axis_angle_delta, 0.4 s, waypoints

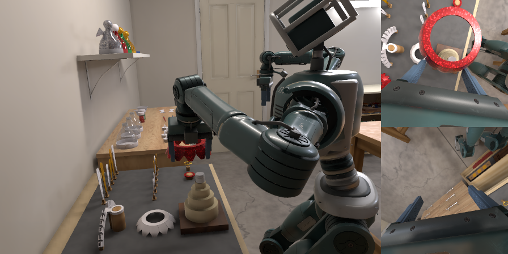R 248 -397 1068, 0 0 -100, 0 100 0, 110. L 335 305 1034, 18 -30 -94, -86 -51 0, 87. Base. Camera 25 931 1306, 42 -87 -26, -90 -42 -5

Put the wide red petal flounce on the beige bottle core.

right position: 0.0 0.0 0.0
left position: -4.4 1.8 -6.7; rotation: 0.14 0.99 -0.10 0.3; gripper: 7.6
base: 0.0 0.0 0.0
